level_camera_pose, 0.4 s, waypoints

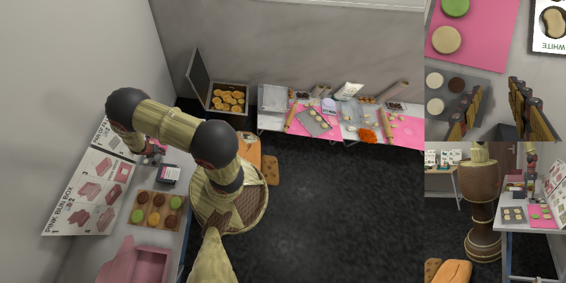R -351 955 383, 5 96 26, 99 -8 12, 43. Base. Camera 1029, 0 90 44, 100 0 0
R412739346505596526599492512043 B500500500

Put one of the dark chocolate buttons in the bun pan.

R399739329507593536600491502043
